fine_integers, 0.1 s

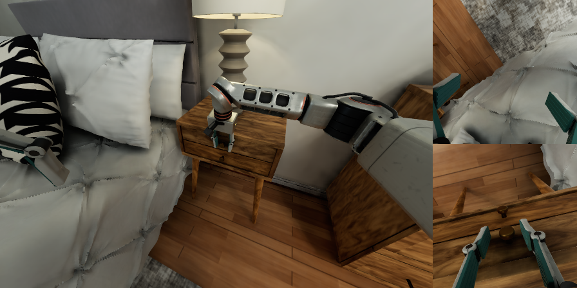R 824 -252 35, 20 -12 -97, 71 71 6, 56. L 582 208 269, 0 0 -100, 0 100 0, 144. Camera 366 -33 450, 72 -30 -62, -38 -92 0
82389,-25198,3519,11231,26876,-483,5573,58240,20763,26930,-25,31416,11,14400

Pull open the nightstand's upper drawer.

82393,-25190,3517,11230,26875,-479,1569,58239,20765,26913,-24,31420,12,14400
